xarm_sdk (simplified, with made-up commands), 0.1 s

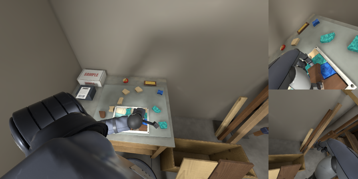R 487 -363 438, 0 0 -100, 100 0 0, 96, tips 15 -12 123, 21 106 124, 4 106 125, -13 107 122, -28 104 102. L 369 206 65, 1 0 -100, -91 -41 -1, 30, tips 15 -15 124, 15 -75 125, 7 -45 63, -10 -42 56, -22 -42 51. Head 40 50. Camera 109 50 736, 49 41 -77, 64 -77 0
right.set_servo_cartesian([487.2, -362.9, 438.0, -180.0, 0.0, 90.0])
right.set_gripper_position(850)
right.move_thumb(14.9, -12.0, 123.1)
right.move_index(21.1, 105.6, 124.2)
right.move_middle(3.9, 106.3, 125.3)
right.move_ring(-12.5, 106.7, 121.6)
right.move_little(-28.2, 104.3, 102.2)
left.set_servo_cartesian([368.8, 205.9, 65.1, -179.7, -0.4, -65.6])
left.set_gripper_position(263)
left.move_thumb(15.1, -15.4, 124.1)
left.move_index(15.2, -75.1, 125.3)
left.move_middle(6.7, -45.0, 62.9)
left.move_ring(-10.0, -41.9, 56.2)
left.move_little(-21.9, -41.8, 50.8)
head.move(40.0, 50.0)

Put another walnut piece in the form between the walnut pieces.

right.set_servo_cartesian([487.3, -363.1, 437.9, -180.0, 0.0, 90.0])
left.set_servo_cartesian([331.9, 206.3, 58.0, -179.8, 0.1, -58.1])
left.set_gripper_position(126)
left.move_thumb(16.3, -35.8, 120.2)
left.move_index(17.5, -54.5, 121.2)
left.move_middle(6.7, -45.0, 62.8)
left.move_ring(-10.5, -41.4, 56.9)
left.move_little(-21.5, -41.8, 50.6)
